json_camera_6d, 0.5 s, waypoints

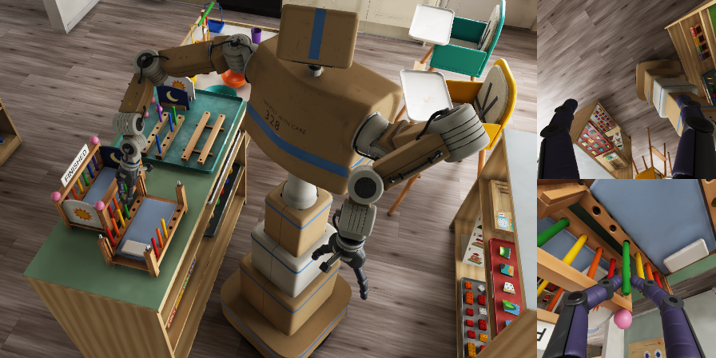R -502 68 1592, -32 76 57, 54 64 -54, 7, tips 0 -13 146, 0 11 147. L 170 230 1108, -3 65 76, -72 -54 43, 126, tips 0 75 146, 0 -74 147. Base. Camera 1439, 4 -65 -76
{"right": {"position": [-0.502, 0.068, 1.592], "rotation": [0.776, -0.140, 0.615, 0.545, 0.640, -0.542], "gripper": 0.007, "thumb": [0.000, -0.013, 0.146], "index": [0.000, 0.011, 0.147]}, "left": {"position": [0.170, 0.230, 1.108], "rotation": [-0.692, 0.533, -0.487, -0.721, -0.542, 0.431], "gripper": 0.126, "thumb": [0.000, 0.075, 0.146], "index": [0.000, -0.074, 0.147]}, "base": [0.000, 0.000, 0.000]}

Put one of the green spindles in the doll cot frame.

{"right": {"position": [-0.502, 0.081, 1.608], "rotation": [0.775, -0.138, 0.616, 0.546, 0.636, -0.545], "gripper": 0.000, "thumb": [0.000, -0.005, 0.143], "index": [0.000, -0.001, 0.142]}, "left": {"position": [0.170, 0.230, 1.108], "rotation": [-0.692, 0.533, -0.487, -0.722, -0.542, 0.431], "gripper": 0.126, "thumb": [0.000, 0.075, 0.146], "index": [0.000, -0.074, 0.147]}, "base": [0.000, 0.000, 0.000]}
